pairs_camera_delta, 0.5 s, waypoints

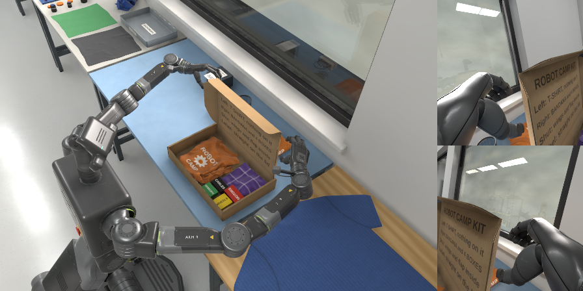R 262 15 1459, -26 -12 96, 37 -93 -1, 60, tips 15 9 124, 21 85 125, 4 84 125, -12 85 122, -27 87 110. L -29 -286 1733, 61 78 14, -76 52 39, 60, tips 15 -9 125, 21 -84 125, 4 -84 125, -12 -85 122, -28 -87 109. Base. Camera 1385, 1 -68 -74

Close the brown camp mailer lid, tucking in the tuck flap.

R: position x=-6 y=-11 z=+8 rotation rx=-0.1 ry=+0.4 rz=+0.0 grip=+1 thumb thumb_x=+0 thumb_y=+0 thumb_z=+0 index index_x=+0 index_y=+0 index_z=+0 middle middle_x=+0 middle_y=-1 middle_z=+0 ring ring_x=+0 ring_y=+0 ring_z=+0 little little_x=+0 little_y=-1 little_z=-1 | L: position x=+11 y=+8 z=-6 rotation rx=+0.4 ry=-0.2 rz=-0.3 grip=+1 thumb thumb_x=+0 thumb_y=+0 thumb_z=+0 index index_x=+0 index_y=+0 index_z=+0 middle middle_x=+0 middle_y=+0 middle_z=+0 ring ring_x=+0 ring_y=+0 ring_z=+0 | base forward=+0 left=+0 turn_left=+0.0
